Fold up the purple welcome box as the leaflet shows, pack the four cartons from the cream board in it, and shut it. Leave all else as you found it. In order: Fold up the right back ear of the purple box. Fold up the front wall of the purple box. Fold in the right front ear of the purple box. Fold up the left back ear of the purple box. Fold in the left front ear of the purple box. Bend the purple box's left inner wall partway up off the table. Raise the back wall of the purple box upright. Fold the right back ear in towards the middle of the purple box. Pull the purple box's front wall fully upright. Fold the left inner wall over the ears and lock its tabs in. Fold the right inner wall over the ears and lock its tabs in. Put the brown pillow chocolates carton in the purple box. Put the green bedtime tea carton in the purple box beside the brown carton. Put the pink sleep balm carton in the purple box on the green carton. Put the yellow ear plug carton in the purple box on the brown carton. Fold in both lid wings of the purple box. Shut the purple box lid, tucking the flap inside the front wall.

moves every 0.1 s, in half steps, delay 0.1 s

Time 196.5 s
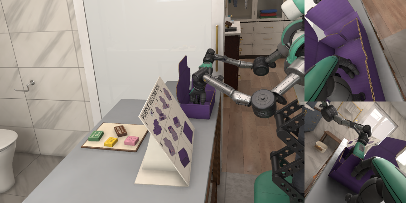C523 R571641650484586451473448419039t515520624i523574625m506574625r490540566l479539560e661634685 L552658595499599484500484401041t515481625i524425625m506425625r490460566l479461559e604623518

R479498456485502505500
R481506456486500502500m501501501 Lm501500500
R481512456490500501500 Li501487502
R483520459498500501500
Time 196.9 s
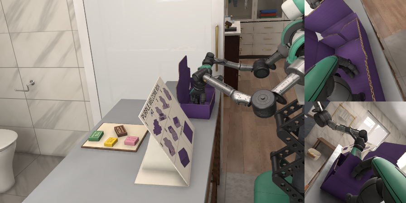C523 R567641639481580443474440425040t515520624i523574625m507575626r490540566l479539560e659636680 L552658595499599484500484401041t515481625i524426626m507426625r490460566l479461559e604623518

R484522463506500498500
R482520464510500497500i500501500m499500499
R481518462515500495500
R481520462524500490500
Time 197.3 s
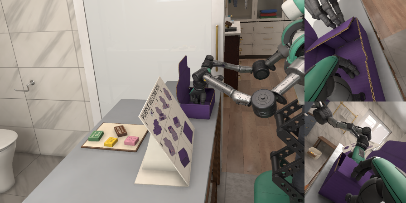C523 R565644632483585449473447420039t515520624i523574625m506573623r490540566l479539560e657636677 L553658595499599484500484401040t515481625i523426626m507426625r490460566l479461559e604623518

R484520465534500487500m500503502 Li501486501
R487518473538500488500m500502502
R489518480538500488500
R491518486537500486500
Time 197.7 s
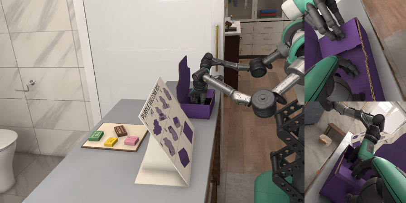C523 R564648628490595470470468410041t515520624i523575625m506576625r490540566l479539560e651632677 L553658595499599484500484401041t515481625i524426626m507426625r490460566l479461559e604623518

R491518490536500486500 Li501486500
R492514496523500493500m500498500
R494508500510500497500
Li501487501
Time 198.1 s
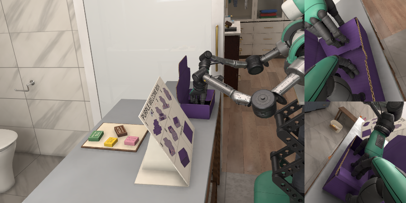C523 R563650627496599487468486406041t515520624i523575625m506575626r490540566l479539560e647628676 L553658595499599484500484401041t515481625i524425625m507426625r490460566l479461559e604623518

Lm499500500
Rm500498500
Rt500502500i500498500m500499500 Li501488501
R495508504t500505500i500496500
R496510506i500496500
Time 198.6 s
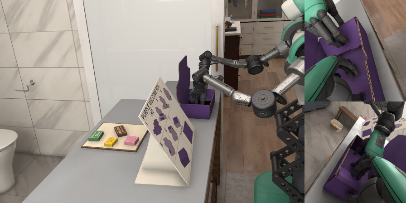C523 R563650627496599487468486406039t515520624i523574625m506575626r490540566l479539560e647628676 L553658595499599484500484401041t515481625i524425625m506426625r490460566l479461559e604623518

R496510508496500501500i500498500m500496499
R497506509492500502500t500505499i500498500m500495499r500501498l500500498
R499504509488500502500t500506499i500496500m500494499 Li502488502m501500500
R499504509484500503500i500496499r500500498l500500498
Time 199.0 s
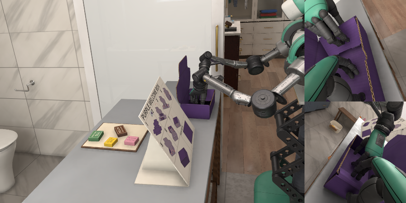C523 R564650628495598483469482407035t515523624i524573625m506573625r490540565l479539559e648629677 L553658595499599484500484401041t515481625i524425625m506426625r490460566l479461559e604623518

R497502511481502506500i499495499r500500498
R499502511481502506500t500505499i499495499m500495499l500500499 Li501488502
R499502511481500506500
R497502509481500506500t500503500
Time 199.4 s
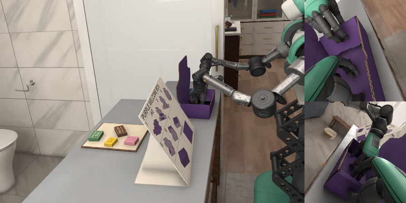C523 R564650630490594469470467411029t515527624i523571625m506571625r490540563l479539557e652633677 L552658595499599484500484401041t515481625i524425626m507426625r490460566l479461559e604623518

R496502508487500504500
hold
Li501488501
hold
